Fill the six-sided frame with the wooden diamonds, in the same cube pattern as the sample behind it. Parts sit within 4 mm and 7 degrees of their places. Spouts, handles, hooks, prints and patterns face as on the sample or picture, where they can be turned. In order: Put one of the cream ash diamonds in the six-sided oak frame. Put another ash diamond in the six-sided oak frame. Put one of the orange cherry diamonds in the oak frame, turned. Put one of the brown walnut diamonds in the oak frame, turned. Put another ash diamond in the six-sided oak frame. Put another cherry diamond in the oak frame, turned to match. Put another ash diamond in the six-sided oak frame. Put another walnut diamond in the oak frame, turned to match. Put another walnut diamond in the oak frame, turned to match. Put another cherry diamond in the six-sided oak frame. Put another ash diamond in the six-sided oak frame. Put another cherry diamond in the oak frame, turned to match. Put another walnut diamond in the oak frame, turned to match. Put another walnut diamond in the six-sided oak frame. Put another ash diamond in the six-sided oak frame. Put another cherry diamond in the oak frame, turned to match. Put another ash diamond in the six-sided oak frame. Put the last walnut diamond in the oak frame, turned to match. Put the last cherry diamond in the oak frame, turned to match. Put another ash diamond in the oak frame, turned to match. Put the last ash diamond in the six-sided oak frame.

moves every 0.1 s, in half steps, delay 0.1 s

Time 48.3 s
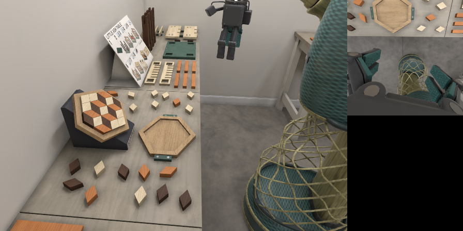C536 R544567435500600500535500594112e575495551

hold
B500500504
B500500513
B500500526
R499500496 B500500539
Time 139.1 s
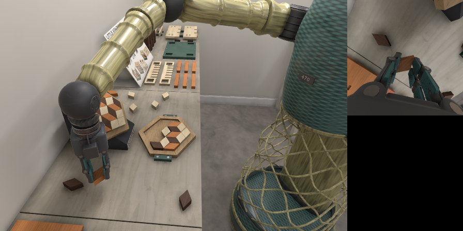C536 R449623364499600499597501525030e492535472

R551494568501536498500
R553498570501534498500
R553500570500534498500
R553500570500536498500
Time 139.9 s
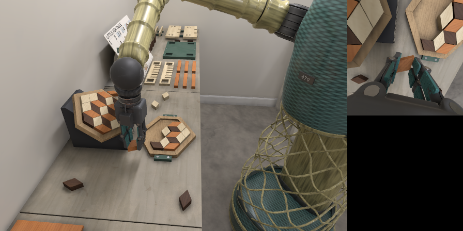C536 R470623392500600500597500477030e493523500

R553504568500536498500
R548510565501532498500
R539520553502528500500
R529528538502524500500
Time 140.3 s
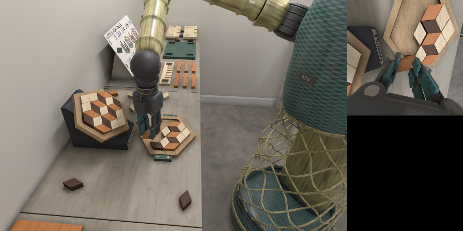C536 R480624406500600499588500453030e496519514

R517526521500516500500
R508518508500510498500
R502510501
hold
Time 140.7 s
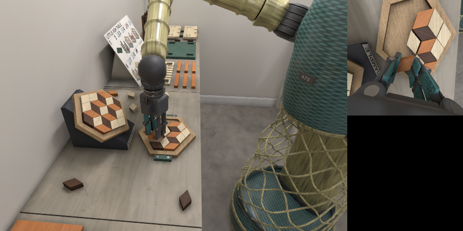C536 R483629410500600499583499444030e496519518

hold
hold
R500506500
R502514500
R507514496
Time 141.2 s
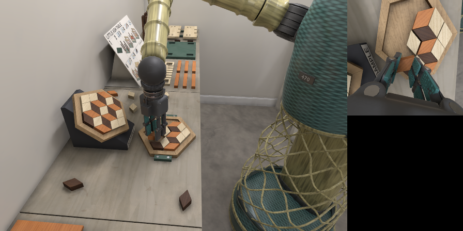C536 R483630410500600500583499444030e496520518

R513508493
R511504493
R507504496
R504506499
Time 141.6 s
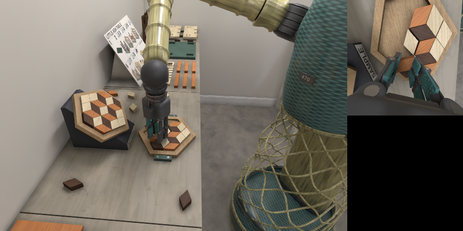C536 R485632409500600500583500444030e496520516

R500508500500502500515
hold
hold
hold
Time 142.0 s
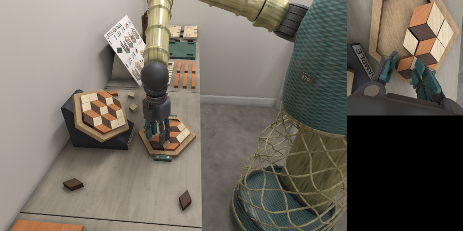C536 R485634409500600500582499443045e496521516

hold
hold
R503486493500494500500
R507474484500490500500
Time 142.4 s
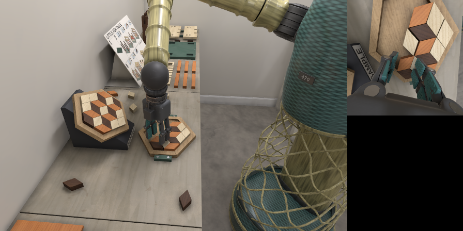C536 R485633409500600500582499443045e496521516

R516466461500482500500
R523468439500472500500
R527478422500466500500
R530492417500466500500
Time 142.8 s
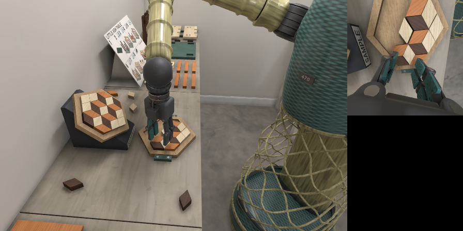C536 R489627399500600499591499458045e496518510

R530500417500468500500
R530500419500468502500
R532500419500466500500
R532500417500466500500
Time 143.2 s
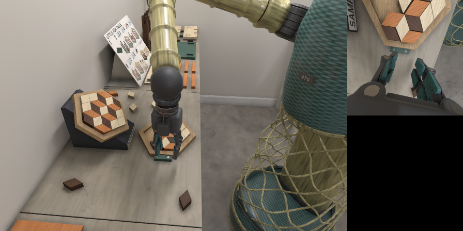C536 R496626382500600500598500482045e494519493

R530500417498468500500e500518428
R528500419498468500500e501520432
R530502419500466500500
R529502421500468500500
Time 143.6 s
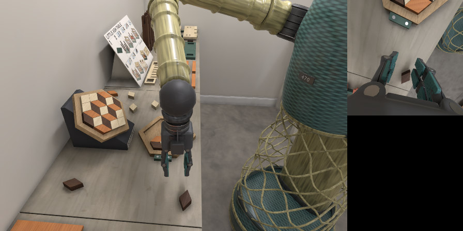C536 R503626364501600500600499507045e494522477

R527510430498472500500
R520516446498478500500
R511516469498486500500
R505514485498490500500
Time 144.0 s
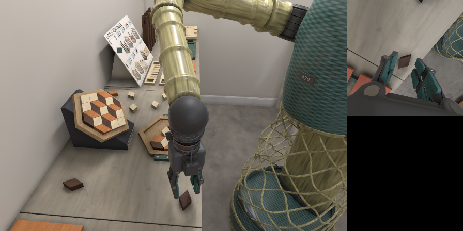C536 R508629350501600500596499527045e496527461

R503508495
hold
R500498500
hold
R500502500
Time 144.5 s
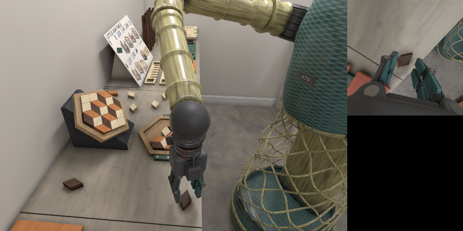C536 R508630349500600500596500529045e496528461

R500510500
R500520500
R501526498500502500500
R501528498
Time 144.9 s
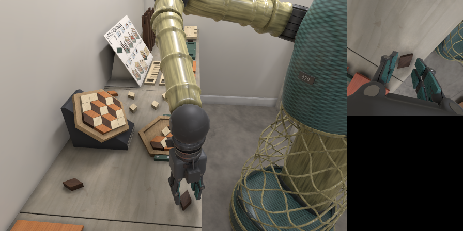C536 R508633349500600500596500529045e496529460

R500522500
R500514502
R500506500
R500502500
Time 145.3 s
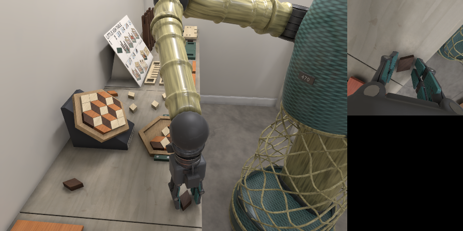C536 R508638349501600500596500528045e496532459

hold
R500498500500500500484
hold
hold
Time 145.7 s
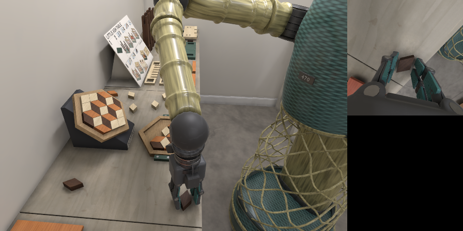C536 R508637349501600500596500528035e496532459

hold
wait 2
R501484504500498500490
R500464510500496500490
R499444531500484500490
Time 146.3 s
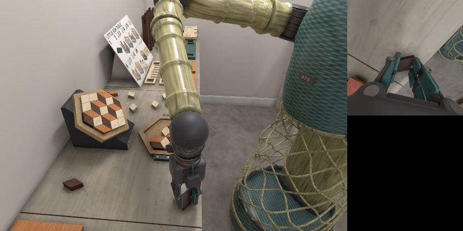C536 R508636349501600500596500529030e496531459

R498436554500472500500
R495448577500466500500
R495468592502464500500
R492486598502464500500
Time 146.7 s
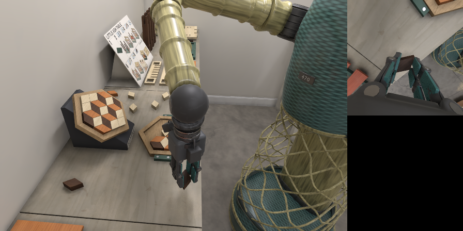C536 R507624360500600499589501545030e495524472

R493496600502464500500
R493500602502464500500
R493500602502464500500
R493500602502464500500e504510606
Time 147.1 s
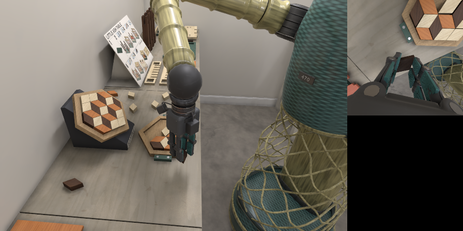C536 R505623385500600499571501570030e493522500

R493500600501464498500
R491500603502464500500
R493500602502466500500
R493500600502464500500
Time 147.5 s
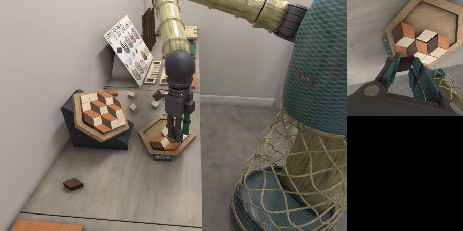C536 R503623404500600500553500585030e495524517

R493500600502464500500
R493502600502466500500
R494506596500466500500e534526603
R494518579500470500500
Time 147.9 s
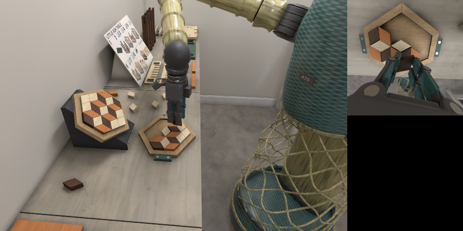C536 R501623426500600500529500596030e501526540

R495530559502476500500
R498530533502482500500
R499520513502490500500
R501510504
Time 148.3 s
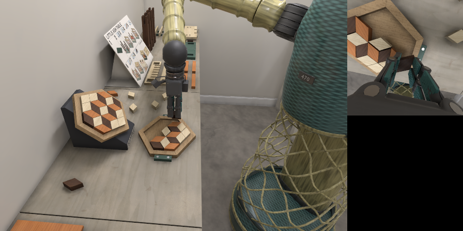C536 R500628439501600500510500600030e505531553

hold
hold
R500500498
hold
hold
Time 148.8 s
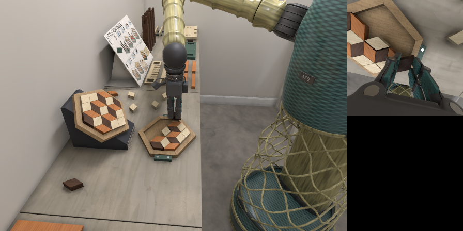C536 R500629440501600500508500600030e505532553

R501500498
hold
hold
hold
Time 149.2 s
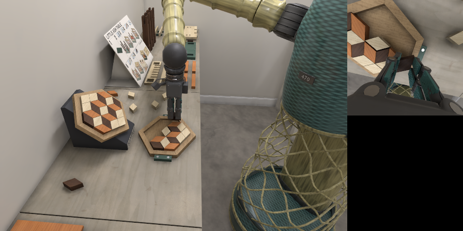C536 R500630440501600500509500600030e505532553

R502506500
R501512498
R503512495
R504508493
R504506493
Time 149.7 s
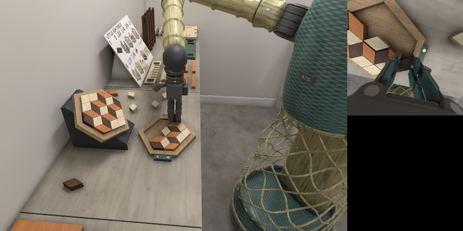C536 R500632439501600500509500600030e505533552

R503504495
R500504498
R500506498500498500515
hold
